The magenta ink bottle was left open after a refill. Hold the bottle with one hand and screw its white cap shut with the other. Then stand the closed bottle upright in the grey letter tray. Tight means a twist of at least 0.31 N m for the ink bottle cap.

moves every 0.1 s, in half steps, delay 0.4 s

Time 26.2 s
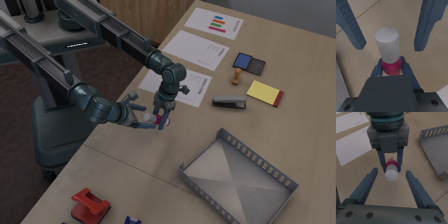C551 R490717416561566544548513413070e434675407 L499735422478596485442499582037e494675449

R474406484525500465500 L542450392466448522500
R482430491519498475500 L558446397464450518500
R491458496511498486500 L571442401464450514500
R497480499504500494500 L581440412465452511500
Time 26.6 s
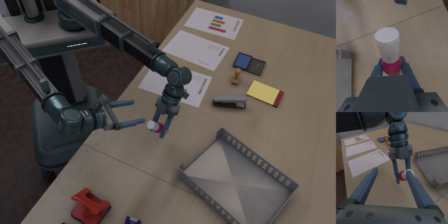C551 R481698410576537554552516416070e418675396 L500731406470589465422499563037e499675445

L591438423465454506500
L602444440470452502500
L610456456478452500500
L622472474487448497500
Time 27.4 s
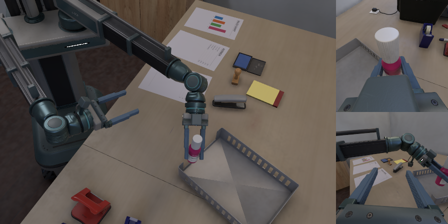C551 R477684407581514558555517418070e412675392 L534710369503555417400498496037e512675438

hold
L499496503
hold
hold
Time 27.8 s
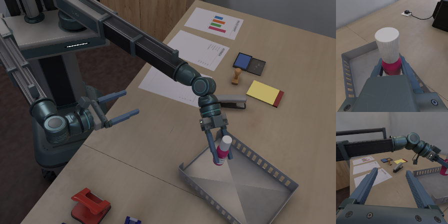C551 R477684407581514558555518418070e412675392 L556709369529554421407499465037e518675435

R496502502e500506500 L496502502e502506499
R496516502e500520500 L496516502e501520497
R498532501e500534500 L498530501e501534497
R498544501e502542499 L498544501e503542496
R498552501e502544499 L498552501e504544494
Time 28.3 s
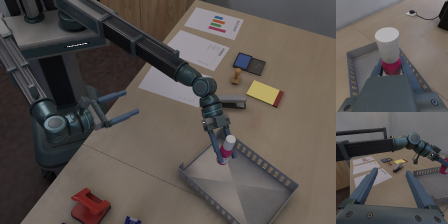C551 R477684407581514558555518418070e412675392 L558709369532554422408499462037e518675434

R496550502e500544500 L498550501e502544495
R496546502e500544500 L498546501e501544497
R498544501e500544500 L498546501e501544497
R498544501e502544499 L498544501e501544497
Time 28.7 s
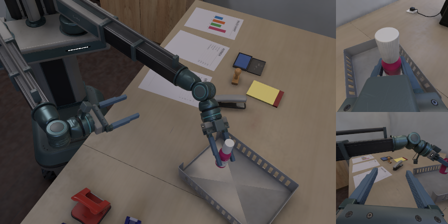C551 R477691407581515557555518418070e412681392 L558716369532554422407499462037e518681434

R498544501e500544500 L498544501e499544498
R496544502e500544500 L496544502e500544500
R498542501e500544500 L496542502e500544500
R498532501e499544498 L498532501e499544503
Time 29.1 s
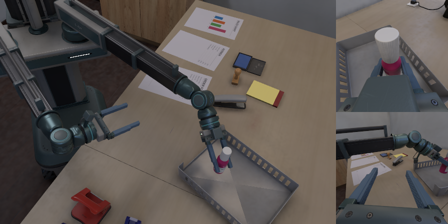C551 R477702407580516557555517418070e412692392 L558727369531555423407499462037e519692434

R498518501e499530498 L498518501e499530503
hold
hold
hold
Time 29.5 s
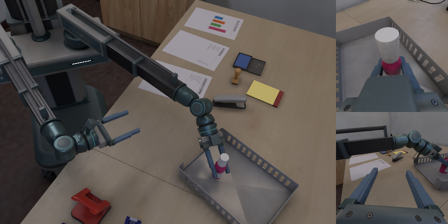C551 R477712407580515557555517418070e412702392 L558737369531555423407499462037e518702434

hold
L498496501
L498498501501500502500
L498502501503500501500
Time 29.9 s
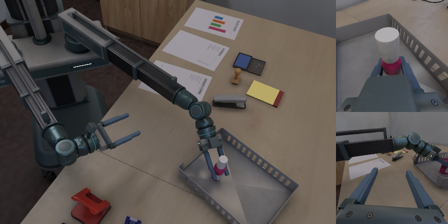C551 R477714407581514558555517418070e412705392 L558739369532554422407499462037e518705434

L500502500503500501500
L498496501500500500500
hold
hold
hold
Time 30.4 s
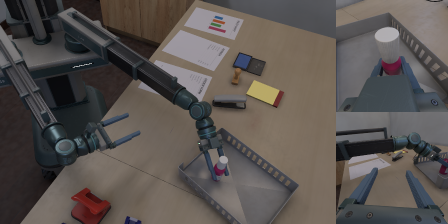C551 R477714407581514558555517418070e412705392 L558740369531555422408499462037e518705434

hold
hold
L498498501500500500517
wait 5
L500490500497500499510
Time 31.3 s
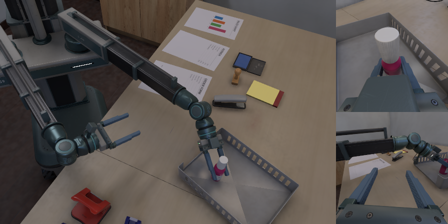C551 R477714407581514558555517418070e412705392 L558740369531555422408499462037e518705434

L502474495488500495500
L504454489479500490500
L503440492474500488500
L499434498471500488500
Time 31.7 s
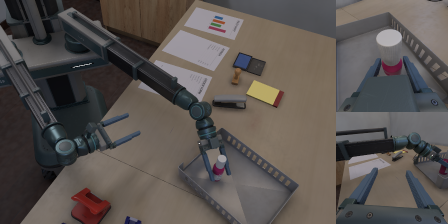C551 R477714407581514558555518418070e412705392 L558740369531555422407499462061e518705434

L496428509470500488500
L491426518470500488500
L488424529469500487500
L484422535469500487500
